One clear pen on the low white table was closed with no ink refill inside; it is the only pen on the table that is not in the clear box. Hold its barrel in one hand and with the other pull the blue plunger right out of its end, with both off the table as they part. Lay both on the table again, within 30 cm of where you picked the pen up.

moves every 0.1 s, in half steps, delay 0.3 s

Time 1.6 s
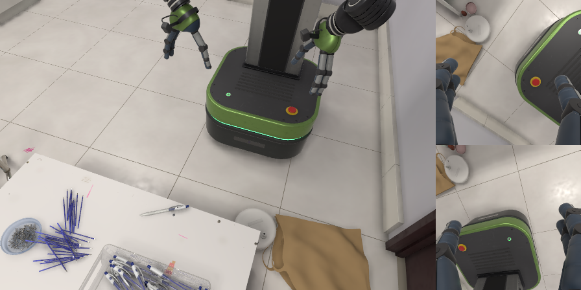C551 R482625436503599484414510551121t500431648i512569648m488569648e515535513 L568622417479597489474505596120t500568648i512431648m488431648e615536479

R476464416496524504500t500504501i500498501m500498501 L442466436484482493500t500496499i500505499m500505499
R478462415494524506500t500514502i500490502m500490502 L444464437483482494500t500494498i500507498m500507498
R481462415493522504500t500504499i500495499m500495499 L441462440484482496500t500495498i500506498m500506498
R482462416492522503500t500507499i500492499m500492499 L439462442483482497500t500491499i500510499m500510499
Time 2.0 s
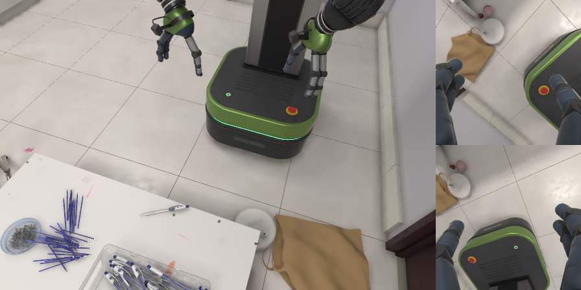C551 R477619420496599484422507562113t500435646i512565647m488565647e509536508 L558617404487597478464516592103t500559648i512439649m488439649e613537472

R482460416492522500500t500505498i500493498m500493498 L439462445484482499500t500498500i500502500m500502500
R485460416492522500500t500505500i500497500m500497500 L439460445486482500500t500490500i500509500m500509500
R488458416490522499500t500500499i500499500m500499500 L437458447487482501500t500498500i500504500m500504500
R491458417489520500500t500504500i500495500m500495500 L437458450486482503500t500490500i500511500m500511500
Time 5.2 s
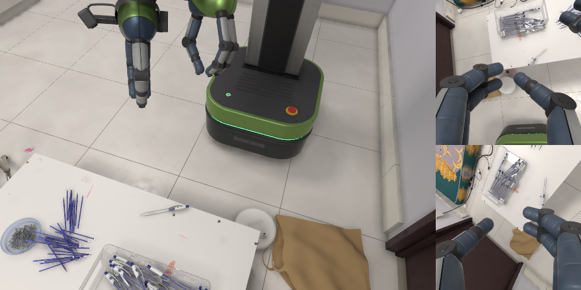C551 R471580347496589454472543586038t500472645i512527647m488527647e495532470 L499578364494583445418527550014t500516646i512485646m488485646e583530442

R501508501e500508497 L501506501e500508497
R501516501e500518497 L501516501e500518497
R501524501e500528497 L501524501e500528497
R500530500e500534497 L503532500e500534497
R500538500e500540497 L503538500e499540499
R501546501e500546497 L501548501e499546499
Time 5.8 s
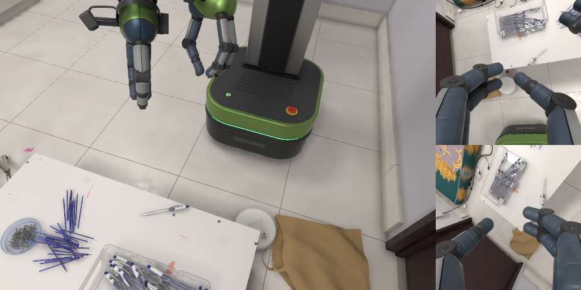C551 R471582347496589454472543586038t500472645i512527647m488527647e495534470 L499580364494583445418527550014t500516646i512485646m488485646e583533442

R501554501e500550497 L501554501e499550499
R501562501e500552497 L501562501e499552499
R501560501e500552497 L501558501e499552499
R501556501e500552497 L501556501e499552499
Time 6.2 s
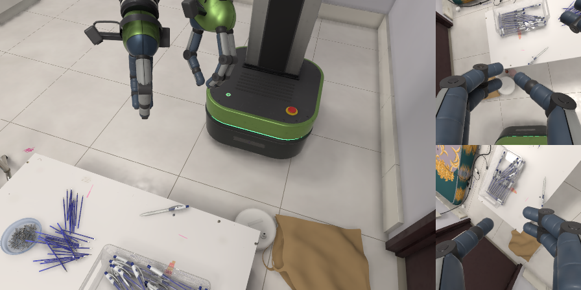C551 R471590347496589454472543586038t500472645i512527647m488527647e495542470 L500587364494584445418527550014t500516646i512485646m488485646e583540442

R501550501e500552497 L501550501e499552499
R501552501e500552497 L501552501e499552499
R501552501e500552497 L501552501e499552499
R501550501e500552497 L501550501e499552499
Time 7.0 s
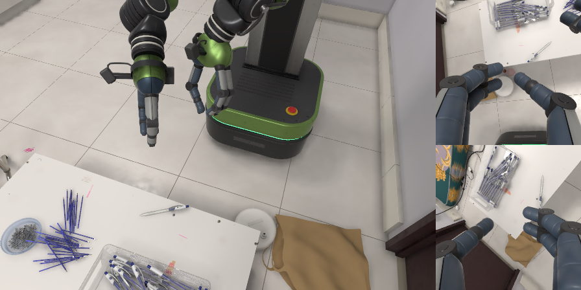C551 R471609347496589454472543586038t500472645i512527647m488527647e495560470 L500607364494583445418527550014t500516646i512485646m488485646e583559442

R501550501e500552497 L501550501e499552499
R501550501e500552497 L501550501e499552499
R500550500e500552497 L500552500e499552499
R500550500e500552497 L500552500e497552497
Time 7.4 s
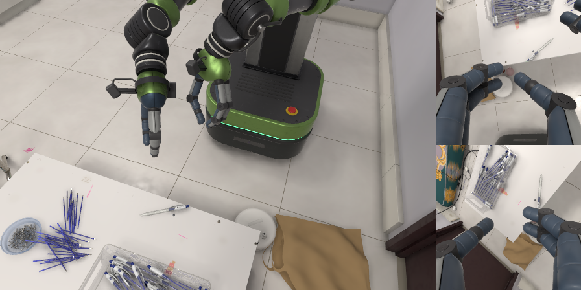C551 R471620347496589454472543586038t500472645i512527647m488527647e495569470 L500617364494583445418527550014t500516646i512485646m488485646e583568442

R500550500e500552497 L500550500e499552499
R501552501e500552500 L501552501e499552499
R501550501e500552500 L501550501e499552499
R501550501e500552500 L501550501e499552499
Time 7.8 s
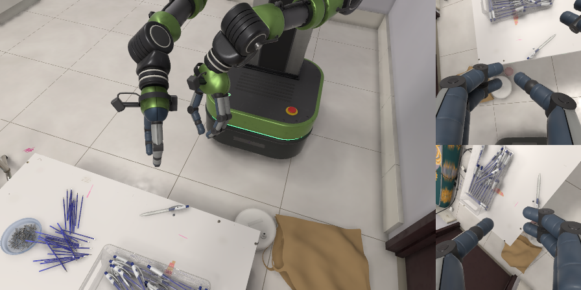C551 R471628347496589454472543586038t500472645i512527647m488527647e495578470 L500625364494583445418527550014t500516646i512485646m488485646e583577442

R501552501e500552497 L501552501e499552499
R501550501e500552497 L501552501e499552499
R501550501e501552499 L501550501e499552499
R500550500e500552497 L500550500e499552499
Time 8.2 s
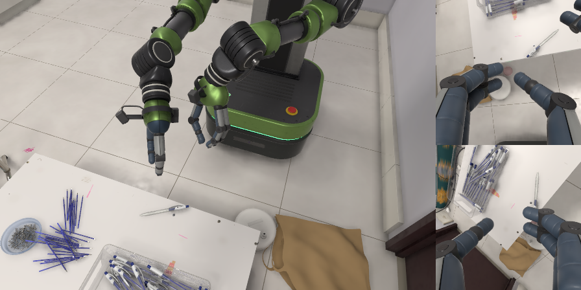C551 R471637347496588454472543586038t500472645i512527647m488527647e495587470 L500634364494583445418527550014t500516646i512485646m488485646e583586442

R500552500e500552497 L500552500e499552499
R500550500e500552497 L500550500e499552499
R501550501e500552500 L501550501e499552499
R501550501e500552500 L501548501e499552499
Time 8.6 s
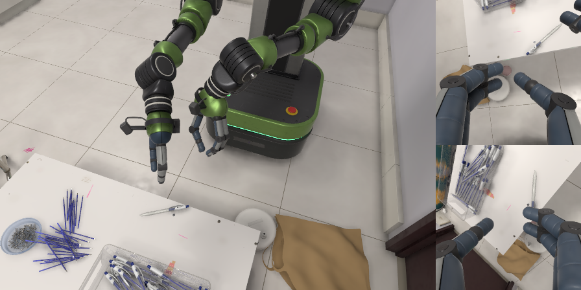C551 R471646347496589454472543586038t500472645i512527647m488527647e495596470 L500643364494583445418527550014t500516646i512485646m488485646e583595442

R501550501e500552500 L501550501e499552499
R500552500e501552499 L501552501e499552499
R500552500e500552497 L500554500e499552499
R500552500e501552499 L500554500e499552499
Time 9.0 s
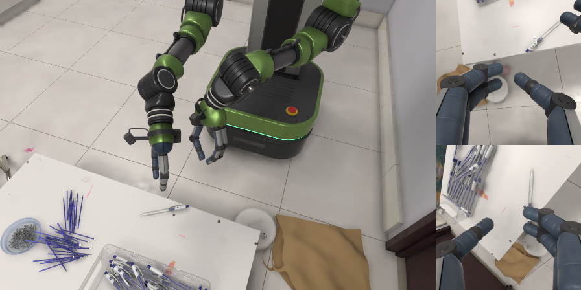C551 R471655347496588454472543586038t500472645i512527647m488527647e495605470 L500652364494583445418527550014t500516646i512485646m488485646e583604442

R501550501e500552500 L500550500e499552499
R501548501e500552500 L501548501e499552499
R501550501e500552500 L501550501e500552500
R500550500e501552499 L501552501e499552499
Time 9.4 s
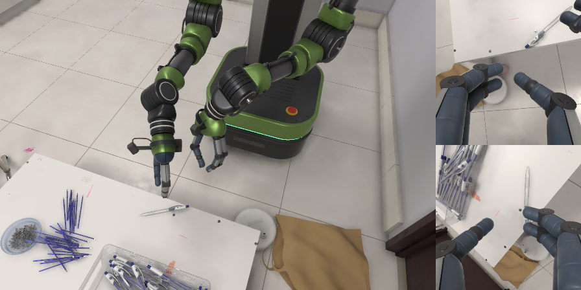C551 R471664347496589454472543586038t500472645i512527647m488527647e495615470 L500662364494583445418527550014t500516646i512485646m488485646e583613442

R500548500e500552500 L500550500e499552499
R500542500e500552500 L500542500e499552499
R501534501e500550500 L500534500e499548499
R501528501e500538500 L501526501e499538499
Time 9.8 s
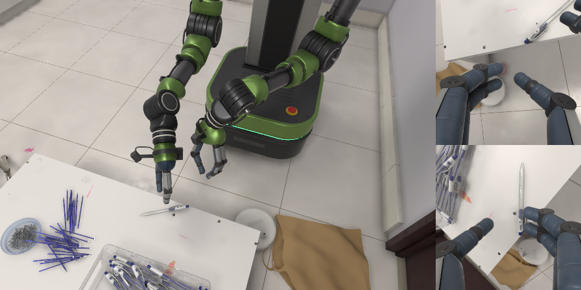C551 R471673347496588454472543586038t500472645i512527647m488527647e495624470 L500671364494583445418527550014t500516646i512485646m488485646e583622442

R501518501e500524500 L501520501e499524499
R500510500e501512499 Le499512499
hold
hold
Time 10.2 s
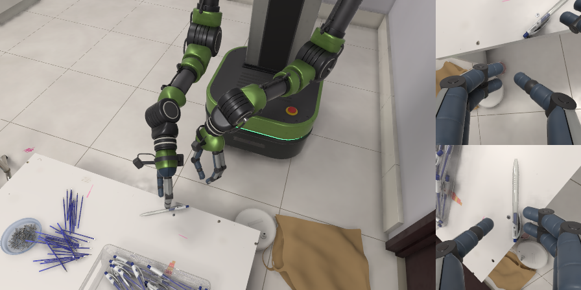C551 R471679347496589454472543586038t500472645i512527647m488527647e495631470 L500677364494584445418527550014t500516646i512485646m488485646e583630442

hold
R493500493506502500500t500503500i500497500m500497500
R485502484514502500500t500506499i500494499m500494499
R477508477524504499500t500503500i500496500m500496500
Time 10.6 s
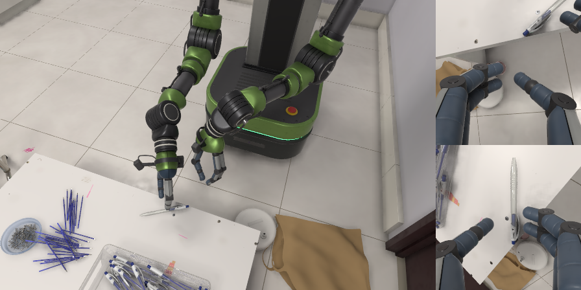C551 R471680347496589454472543586038t500472645i512527647m488527647e495632470 L500678364494584445418527550014t500516646i512485646m488485646e583630442

R476518479530504496500t500504500i500495500m500495500
R482524484525504497500t500504500i500496500m500496500
R490524493516502499500t500504500i500495500m500495500
R497516497t500504500
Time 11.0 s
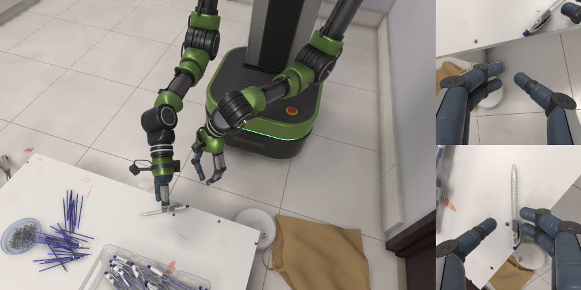C551 R468683344496594466474532591027t500477645i512521647m488521647e492628462 L500678364494583445418527550014t500516646i512485646m488485646e583630442

Rt500506498i500495498m500495498
Rt500502500i500499500m500499500
Rt500507498i500494498m500494498
Rt500499501i500501501m500501501
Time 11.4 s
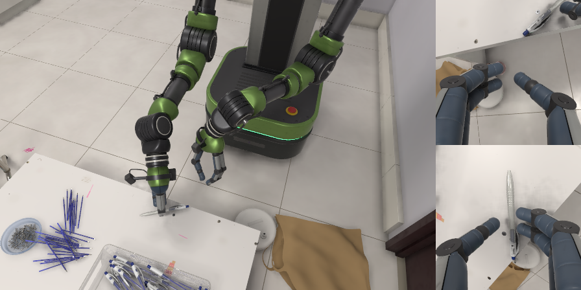C551 R467686343496596471475527593016t500483644i512516646m488516646e491626457 L500678364494583445418527550014t500516646i512485646m488485646e583630442

R501500501t500505499i500496499m500496499
R501504501t500496502i500503501m500503501
R501506501
R501508501
R500508500
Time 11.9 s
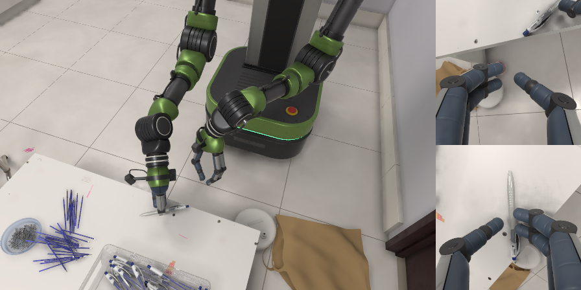C551 R467686343496596471475527593013t500485645i512515646m488515646e491626457 L500678364494583445418527550014t500516646i512485646m488485646e583630442

R500508500
R500506500
R500506500
R501508501
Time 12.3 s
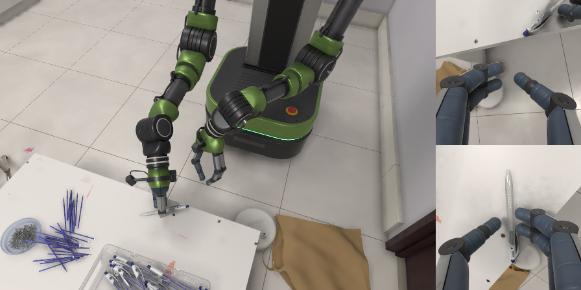C551 R467688343496596471475527593018t500482646i512517646m488517646e491625457 L500678364494583445418527550014t500516646i512485646m488485646e583630442

R501508501
R500498500m500501501
hold
hold
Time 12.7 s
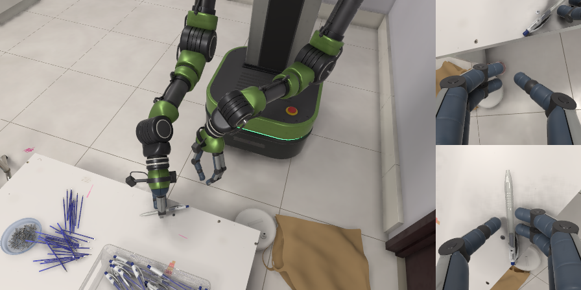C551 R467688343496595471475528593017t500482646i512517646m488516645e490625457 L500678364494583445418527550014t500516646i512485646m488485646e583630442

R501498501m500502502
hold
Rm500502501
Rt500502500i500499501m500499501
Rt500503499i500499500m500498499
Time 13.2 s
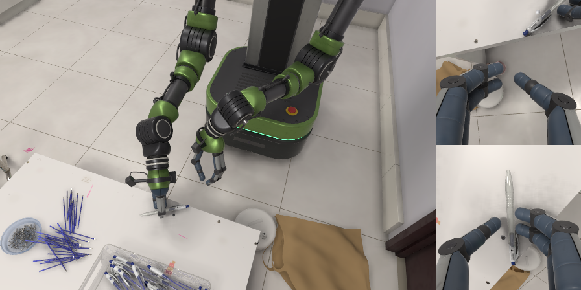C551 R467688343496596471475527593018t500482646i512517646m488516647e490625457 L500678364494583445418527550014t500516646i512485646m488485646e583630442

R501502501t500504499i500498499m500497499
R501502501t500504499i500497499m500497499
hold
R501500501m500498500
hold
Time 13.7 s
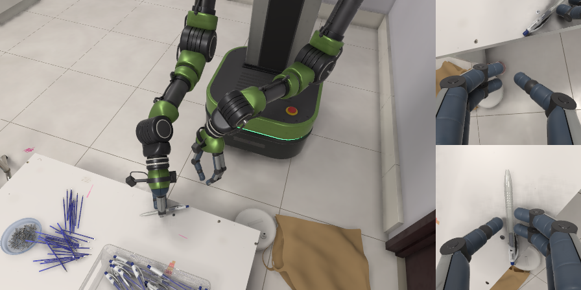C551 R467688343496596471475527593010t500486645i512515646m488512646e490625457 L500678364494583445418527550014t500516646i512485646m488485646e583630442

Rt500501500i500499500m500499500
R501498501501500499500m500499500
hold
R500498500t500501500i500499500
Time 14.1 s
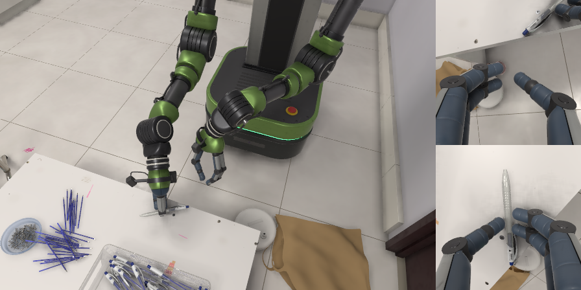C551 R467689343496596471475527593008t500487645i512514646m488511646e491625457 L500678364494583445418527550014t500516646i512485646m488485646e583630442

Rm500499500
hold
Rt500501500i500499500
Rt500499501i500501501m500501501
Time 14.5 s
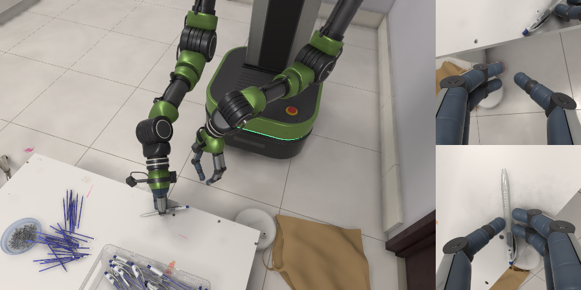C551 R467689343497596471475527593006t500488645i512513646m488510646e490625457 L500678364494583445418527550014t500516646i512485646m488485646e583630442

Rt500503501i500497501m500497501
hold
Rt500505500i500495500m500496500
Rt500499500i500495500m500501500
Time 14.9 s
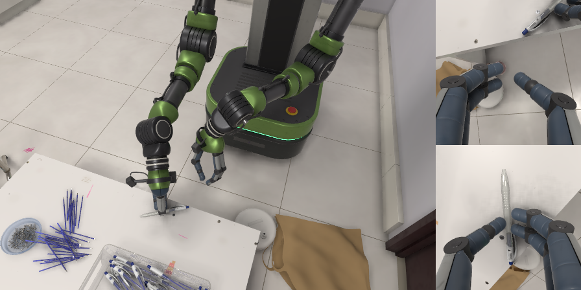C551 R467688343497596471475527593004t500489646i512512647m488509647e490625457 L500678364494583445418527550014t500516646i512485646m488485646e583630442

Ri500495500
Rt500504498i500498499m500496499
Rt500506498i500500499m500496499
hold
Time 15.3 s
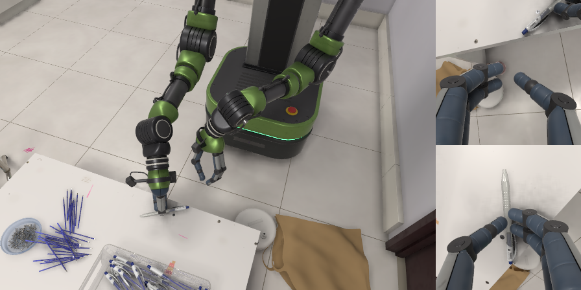C551 R467688343497596471475527593002t500489646i512507647m488509647e490625457 L500678364494583445418527550014t500516646i512485646m488485646e583630442

R500500503499498501500 L494502497
R501502504499494501500i500499499 L487508493
R504502507500490500500 L476518484
R507502510500486500500 L466528477
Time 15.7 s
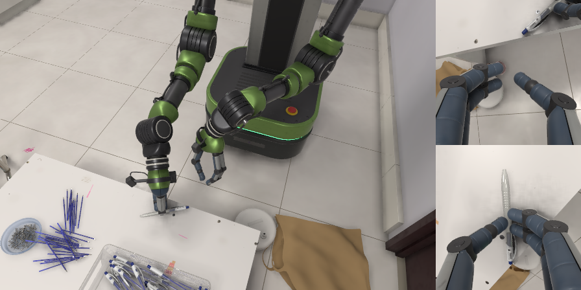C551 R467688343497596471475527593000t500491645i512508646m488508647e490625457 L500678364494583445418527550014t500516646i512485646m488485646e582630442

R508502511500484500500 L461532474
R507502513500484500500 L461532477
R507502510501486499500 L468526481
R506502509501490499500 L476520484
